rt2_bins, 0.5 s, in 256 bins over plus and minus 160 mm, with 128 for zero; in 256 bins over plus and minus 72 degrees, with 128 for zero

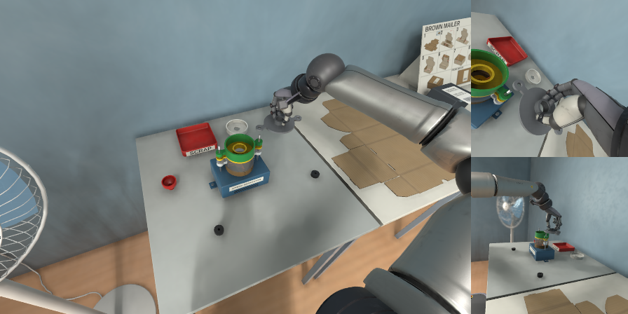R 532 -333 199, 1 1 -100, 100 -1 1, 22, tips 12 21 104, 20 57 105, 4 56 105, -8 34 48. Base. Head -22 48. Camera 124 -33 581, 62 -25 -74, -38 -92 0

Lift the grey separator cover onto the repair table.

0 129 94 56 128 128 128 231 128 128 128 128 128 128 128 128 128 128 129 127 128 128 128 128 128
